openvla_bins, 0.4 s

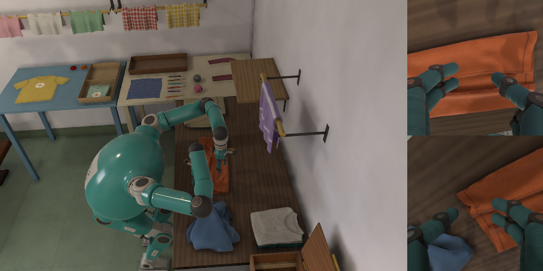R -21 241 1716, 5 74 67, 47 -61 64, 44, tips 0 -31 145, 12 30 147, -12 30 147. L 91 164 1774, 4 75 66, -26 65 -71, 44, tips 0 31 146, 12 -30 147, -12 -30 147. Base. Camera 2170, -5 -74 -67

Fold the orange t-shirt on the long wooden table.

127 130 131 126 93 97 88 128 128 128 128 128 128 128 128 128 134 157 106 127 109 112 88 128 128 128 128 128 128 128 128 128 128 128 128
